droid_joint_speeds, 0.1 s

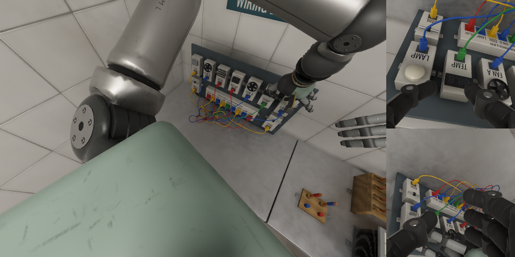R joints 131 41 -108 110 -58 37 23, 504 -75 1298, 5 44 -89, -87 46 18, 27, tips 0 -23 145, 23 21 146, 0 21 146, -23 21 146. L joints 126 20 -114 107 -77 0 107, 597 120 1218, 46 16 -87, -40 92 -4, 28, tips 0 24 145, 23 -101 130, 0 -22 146, -23 -98 133. Torso joints 857. Base. Camera 101 52 1570, 34 42 -84, 77 -64 0

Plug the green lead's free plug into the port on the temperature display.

[0.00, -0.01, 0.00, -0.03, -0.01, 0.02, -0.01, 0.79, 0.000, 0.000, 0.000, 0.000, 0.000, 0.000, 0.000, 0.000, 0.000, 0.000, 0.000, 0.000, 0.60, -0.59, -0.29, -0.39, 0.02, 0.89, 0.46, 0.78, 0.000, 0.000, 0.000, 0.000, 0.000, 0.000, 0.000, 0.000, 0.000, 0.000, 0.012, 0.010, -0.006, 0.000, 0.000, 0.00]
